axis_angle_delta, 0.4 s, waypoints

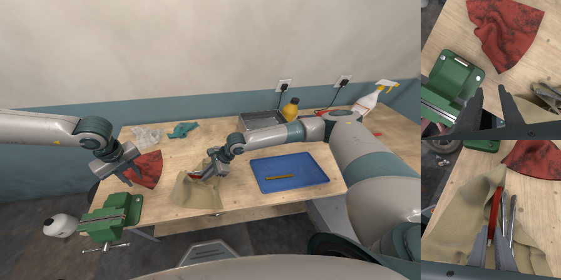R 454 -20 948, -4 54 -84, 100 6 -1, 14. L 425 250 1061, 0 0 -100, 65 -76 -1, 32. Base. Head -8 48. Camera 134 -11 1577, 66 -9 -75, -14 -99 0

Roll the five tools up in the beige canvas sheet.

right position: 0.0 0.2 0.2; rotation: 0.96 0.03 -0.27 1.1; gripper: 0.8
left position: 0.0 0.0 0.0
base: 0.0 0.0 0.0
